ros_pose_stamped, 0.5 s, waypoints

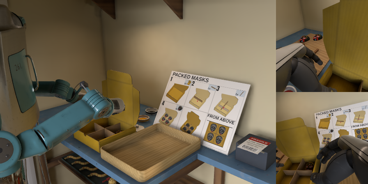R 403 -6 212, -31 75 -58, 92 38 0, 34, tips 15 22 124, 24 71 125, 6 71 125. L 350 301 109, 61 -5 -79, -7 -100 1, 45, tips 15 -5 124, 15 -88 125, 6 -43 74. Base. Camera 396 -957 571, 13 95 -29, 99 -14 -3
right_pose: {position: {x: 0.4032, y: -0.0064, z: 0.2121}, orientation: {x: -0.495, y: -0.738, z: -0.255, w: 0.382}}
right_gripper: {position: 0.0339}
right_thumb: {thumb_x: 0.0149, thumb_y: 0.0222, thumb_z: 0.1242}
right_index: {index_x: 0.0243, index_y: 0.0710, index_z: 0.1249}
right_middle: {middle_x: 0.0062, middle_y: 0.0712, middle_z: 0.1250}
left_pose: {position: {x: 0.3504, y: 0.3008, z: 0.1091}, orientation: {x: 0.946, y: -0.030, z: 0.324, w: 0.018}}
left_gripper: {position: 0.0451}
left_thumb: {thumb_x: 0.0150, thumb_y: -0.0054, thumb_z: 0.1242}
left_index: {index_x: 0.0148, index_y: -0.0875, index_z: 0.1254}
left_middle: {middle_x: 0.0062, middle_y: -0.0435, middle_z: 0.0738}
base: {forward: 0.0000, left: 0.0000, turn_left: 0.000}

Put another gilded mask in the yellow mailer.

right_pose: {position: {x: 0.4031, y: -0.0063, z: 0.2118}, orientation: {x: -0.495, y: -0.738, z: -0.255, w: 0.382}}
right_thumb: {thumb_x: 0.0151, thumb_y: 0.0227, thumb_z: 0.1242}
left_pose: {position: {x: 0.3249, y: 0.4205, z: 0.1169}, orientation: {x: 0.926, y: -0.047, z: 0.373, w: 0.023}}
left_gripper: {position: 0.0452}
left_thumb: {thumb_x: 0.0149, thumb_y: -0.0055, thumb_z: 0.1242}
left_index: {index_x: 0.0148, index_y: -0.0874, index_z: 0.1254}
